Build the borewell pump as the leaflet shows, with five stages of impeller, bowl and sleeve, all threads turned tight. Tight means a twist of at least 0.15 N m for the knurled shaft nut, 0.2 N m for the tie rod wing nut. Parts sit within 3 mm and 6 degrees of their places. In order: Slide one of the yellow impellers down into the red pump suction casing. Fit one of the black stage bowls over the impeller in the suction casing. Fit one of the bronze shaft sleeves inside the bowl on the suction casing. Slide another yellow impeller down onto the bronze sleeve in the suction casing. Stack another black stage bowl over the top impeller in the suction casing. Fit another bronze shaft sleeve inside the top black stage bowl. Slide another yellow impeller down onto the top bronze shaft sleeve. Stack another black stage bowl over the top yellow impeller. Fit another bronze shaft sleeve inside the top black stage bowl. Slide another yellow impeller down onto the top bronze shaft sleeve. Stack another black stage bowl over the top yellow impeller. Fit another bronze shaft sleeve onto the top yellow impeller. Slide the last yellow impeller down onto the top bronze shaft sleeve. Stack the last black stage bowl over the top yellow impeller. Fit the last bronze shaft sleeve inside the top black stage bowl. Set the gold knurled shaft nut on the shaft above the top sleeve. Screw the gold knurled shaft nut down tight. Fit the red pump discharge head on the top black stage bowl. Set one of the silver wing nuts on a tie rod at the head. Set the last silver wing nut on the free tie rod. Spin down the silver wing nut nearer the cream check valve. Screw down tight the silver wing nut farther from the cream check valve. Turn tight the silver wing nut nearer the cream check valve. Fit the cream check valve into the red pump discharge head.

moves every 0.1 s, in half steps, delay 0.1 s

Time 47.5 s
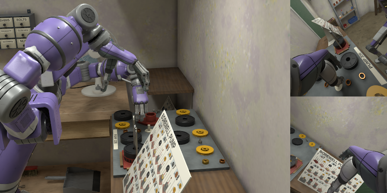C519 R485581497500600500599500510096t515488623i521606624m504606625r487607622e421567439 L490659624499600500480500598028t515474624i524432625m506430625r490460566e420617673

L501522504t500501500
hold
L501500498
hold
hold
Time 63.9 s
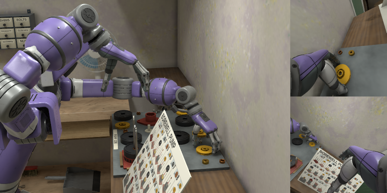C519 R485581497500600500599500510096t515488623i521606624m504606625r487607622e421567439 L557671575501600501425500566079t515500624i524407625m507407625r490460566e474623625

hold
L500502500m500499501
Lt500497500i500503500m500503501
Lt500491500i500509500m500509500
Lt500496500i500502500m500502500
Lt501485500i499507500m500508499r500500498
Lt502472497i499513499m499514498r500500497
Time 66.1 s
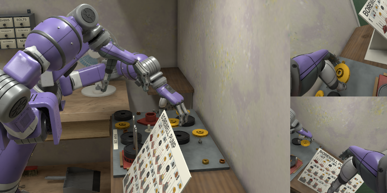C519 R485581497500600500599500510096t515488623i521606624m504606625r487607622e421567439 L521638568501600500413500549063t515492624i524415625m506414625r490457556e463604645

L400470479499486502500e489466503
L402484480499486502500t503466494
L405492481499484502500
L428498484501488503500t503469495i499516499m500514498
L453500489501492503500t503471496i499515499
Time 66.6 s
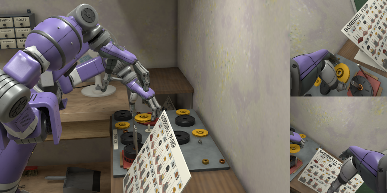C519 R485581497500600500599500510096t515488623i521606624m504606625r487607622e421567439 L494631563501600500406501535062t514492624i524415625m506415625r490457556e460595646

L477500495t503473496i499514499m500513498
Lt502474497m500512498
Li498513499
Lt502475497
L501502498
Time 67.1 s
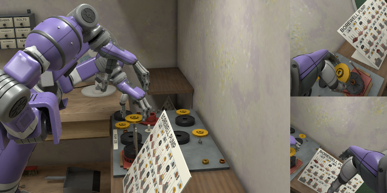C519 R485581497500600500599500510096t515488623i521606624m504606625r487607622e421567439 L488631562500600501405500532063t515492625i524414625m507414625r490457556e460594645

L500510500500502500500
L499520502t502473496i499514499
L499526502500502500500
L501528503e498510506
L499528502
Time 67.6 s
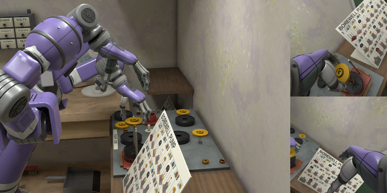C519 R485581497500600500599500510096t515488623i521606624m504606625r487607622e421567439 L488635562500600501406500533063t515492624i524414625m507414625r490457556e461596645

L500526500
L500524500
L500520500t501480498i499510499m500509498
Lt500493500i500503500m500503500
L500506500t500501500i500499500m500499500
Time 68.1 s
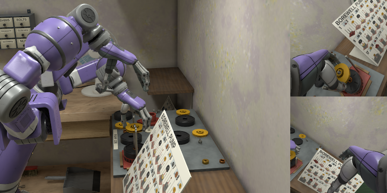C519 R485581497500600500599500510096t515488623i521606624m504606625r487607622e421567440 L488641562500600500406500533063t515492624i524414625m507414625r490457556e461599646

Li500499500m500499500
Lt501501500i500498500m500498500
Lt500502500i500498500m500498500
Lt500505500i500495500m500495500r500501502
Lt500504500i500497500m500497500r500501505
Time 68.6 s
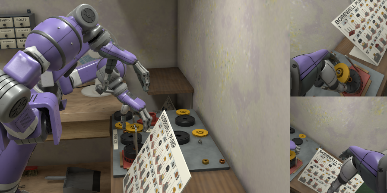C519 R485581497500600500599500510096t515488623i521606624m504606625r487607622e421567440 L488642562500600501406500533068t515495624i524412625m507412625r490457556e461599646

Lt500502500r500501506
Lt500499500r500501506
Lr500501505
L500492500r500501504
L500484500499500497500
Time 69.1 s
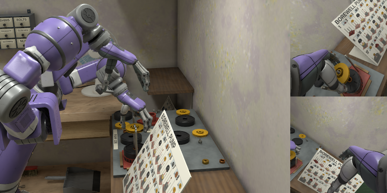C519 R485581497500600500599500510096t515488623i521606624m504606625r487607622e421567440 L488642562500600501406500533074t515498624i524409625m507409625r490459563e461599646

L500480500
L500482500
L500490500498500499500
hold
hold
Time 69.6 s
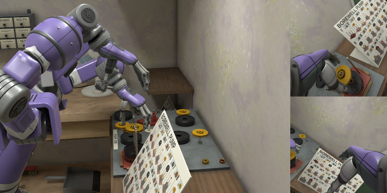C519 R485581497500600500599500510096t515488623i521606624m504606625r487607622e421567440 L488638562502600499406502533074t515498624i524409625m507409625r490460566e460598646

Lt500497500i499503500m500503500
Lt500491500i499509500m500509500
Lt500488500i500513500m500512500
Lt500496500i500502500m500502500
Lt501485499i500507500m500506499r500500498
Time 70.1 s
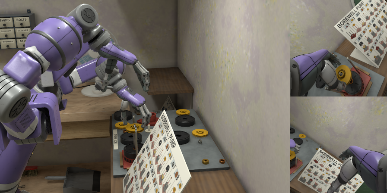C519 R485581497500600500599500510096t515488623i521606624m504606625r487607622e421567440 L488638562502600499406502533054t515488624i524419625m507418625r490460566e460598646

Lt500498500i500503500m500504500r500500501
Li500501500m500501500r500500501
Lt500488498i499508499m500507499r500500499
Lt500501500i500501500m500501500r500500501
Lr500500501
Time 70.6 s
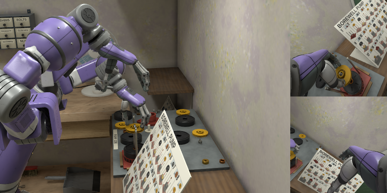C519 R485581497500600500599500510096t515488623i521606624m504606625r487607622e421567440 L488638562502600499406502533039t515478624i523425625m507424624r490460565e460598646

Lt500507501r500500501
hold
hold
L500510500
L500522500
L497536501
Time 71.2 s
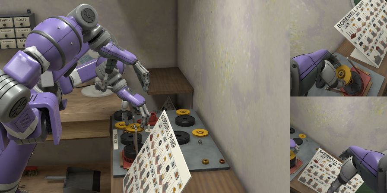C519 R485581497500600500599500510096t515488623i521606624m504606625r487607622e421567440 L488638562502600499406502533046t515484624i524423625m507422625r490460566e460598646

L497550501i500499500m500499501
L499564502501500503500e504530499
L499570502e504532499
L497572501
L497572501
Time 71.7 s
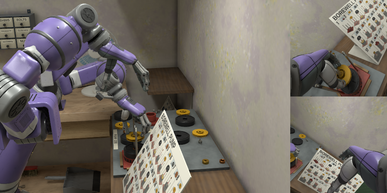C519 R484581497500600500599500510096t515488623i521606624m504606625r487607622e421567439 L488649562502600499406502533047t515484624i524423625m506423625r490460566e461604647

L499564502
L499554502
L497536501m500499502
hold
hold
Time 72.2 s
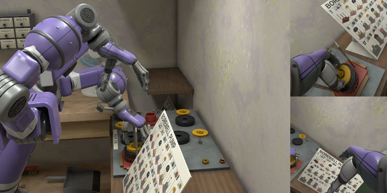C519 R484581497500600500599500510096t515488623i521606624m504606625r487607622e421567439 L488658562502600499406502533047t515484624i523422625m506422625r490460566e462610647

Lm500499501
Lt500503501i500498500m500496501
L499516502t500504501
L499504502m500495501
L499490502t501505501
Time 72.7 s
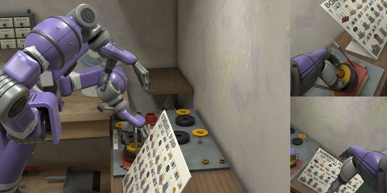C519 R484581497500600500599500510096t515488623i521606624m504606625r487607622e421567439 L488658562501600500406501533048t515484624i524420625m506422625r490460566e462610647

L499476502t500504500i500498500m500495500e496482505
L500466500t500507499i500493500m500493499e497474503
L500458500t500511499i500488500m500490499e497468497
L500436500t500515500i500484500m500486500
L500412500t500517500i500485500m500484500
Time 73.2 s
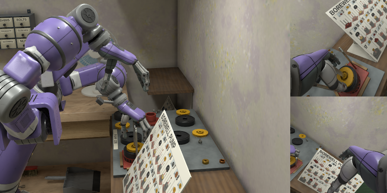C519 R485581497500600500599500510096t515488623i521606624m504606625r487607622e421567440 L488650562501600500406501533070t515496624i524411625m506410625r490460566e461605647

L499402504t500514499i500490500m500486500
L498404512500502500500i500494499
L494438544502512501500i500496499
L491478577501522503500e427514578
L487520588499526502500
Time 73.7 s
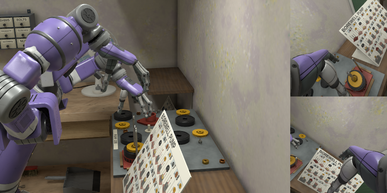C519 R485581497500600500599500510096t515488623i521606624m504606625r487607622e421567440 L487629569501600500408501539096t515512623i524397625m506394626r490460566e456595650

L486550584500524500500
L489566576502522501500
L489574576501522503500
L489576574499520502500
L490576572500520500500
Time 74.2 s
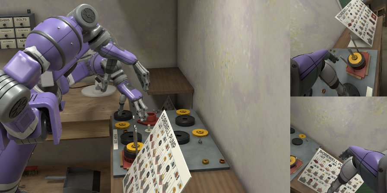C519 R485581497500600500599500510096t515488623i521606624m504606625r487607622e421567439 L484644591500600500418500558096t515512623i524394624m506394626r490460566e432608669

L492570560502518501500
L494568546502514501500
L496556526
L496540511
L499520502
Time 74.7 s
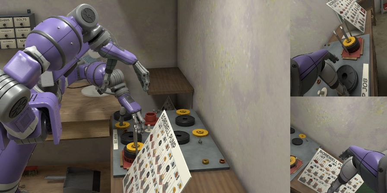C519 R485581497500600500599500510096t515488623i521606624m504606625r487607622e421567439 L482661603500600500426500567096t515512623i524394624m506394626r490460566e414615675

L500506500
hold
hold
L501510498
L501520498
L501528498
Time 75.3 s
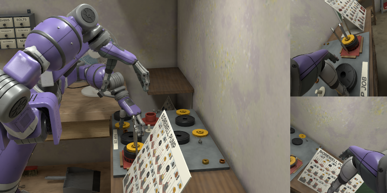C519 R485581497500600500599500510096t515488623i521606624m504606625r487607622e421567440 L482664603500600500426500567096t515512623i524394624m506394626r490460566e414616675

L503528499
L500526500
L500520500
L500512500
hold
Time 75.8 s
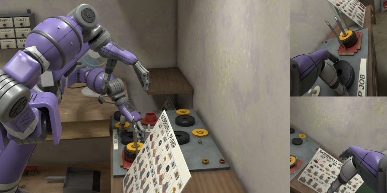C519 R485581497500600500599500510096t515488623i521606624m504606625r487607622e421567440 L482671603500600500426500567096t515512623i524394624m506394626r490460566e414618675

hold
Lt500492502i500503501m500503500
Lt500490502i500508501m500509500
Li500511501m500512500
Lt500499500i500502500m500499500
Lt500492502i500500501m500499500r500500499
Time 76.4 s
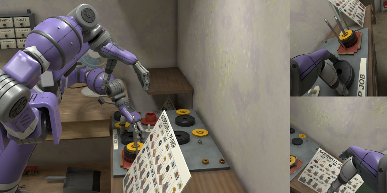C519 R485581497500600500599500510096t515488623i521606624m504606625r487607622e421567440 L482671603500600500426500567090t515506624i524401625m506401625r490460566e414618675

Lt501484503i499502502m500502501r500500497
L500498500t501481502i499508502m500508500
L500484500t501484502i499511503r500500497
L500464500i499512502r500500497
L500436500r500500497e499478502
